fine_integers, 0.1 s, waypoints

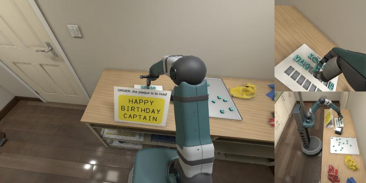R 621 166 79, -25 7 -97, 97 8 -24, 10, tips 15 28 124, 16 63 125, 6 44 63. Base. Camera 16 182 747, 63 7 -77, 12 -99 0
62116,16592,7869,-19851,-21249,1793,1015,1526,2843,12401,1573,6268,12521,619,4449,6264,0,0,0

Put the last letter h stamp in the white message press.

62103,16846,5602,-19869,-21245,1711,0,1621,3795,12185,1702,5310,12251,618,4452,6255,4,-1,0
